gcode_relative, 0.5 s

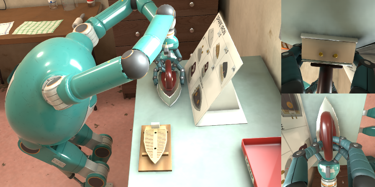R 487 -17 114, -1 0 -100, -100 1 1, 19, tips 0 -19 145, 12 17 146, -12 17 146. L 488 19 19, -4 -77 -64, 100 0 -6, 97, tips 0 58 146, 12 -59 146, -12 -54 147. Base. Camera 491 -1167 830, -9 80 -59, 99 4 -9

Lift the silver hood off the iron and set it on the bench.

T1 G91 G1 X-0.2 Y0.2 Z13.7 A0.0 B0.0 C0.0 S4.0
T1 M100 (thumb) 0.0 4.2 -3.2
T1 M100 (index) 0.0 -3.7 -2.2
T1 M100 (middle) 0.0 -3.6 -2.2
T2 G91 G1 X0.0 Y0.0 Z0.0 A0.0 B0.0 C0.0 S81.3
